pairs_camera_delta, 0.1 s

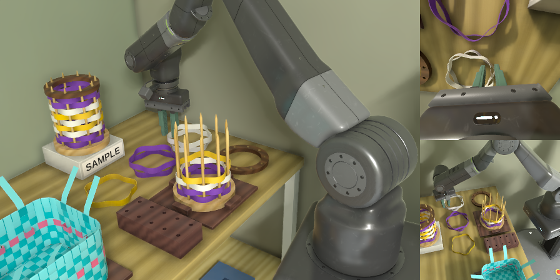R -109 -23 1280, 4 88 47, -91 -17 38, 20. Camera 613, -4 -88 -47

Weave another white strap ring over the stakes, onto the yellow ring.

position x=+0 y=+0 z=-1 rotation rx=+0.1 ry=-0.1 rz=+0.0 grip=-20
